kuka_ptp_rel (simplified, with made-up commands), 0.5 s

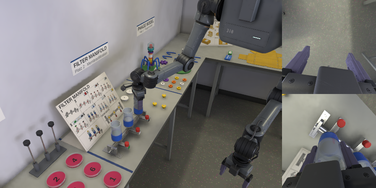R joints 13 7 -1 79 69 -97 131, 461 -360 129, 0 0 -100, 35 94 0, 56. L joints 2 0 4 84 5 -86 -8, 438 275 61, 0 0 -100, 0 -100 0, 94. Torso joints 624. Base. Camera 1116 437 904, -54 -63 -56, -76 65 0

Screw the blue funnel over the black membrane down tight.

R: PTP_REL {A1 0.01, A2 0.02, A3 -0.03, A4 -0.02, A5 0.02, A6 -0.01, A7 1.73}
R: GRIP(67.1)
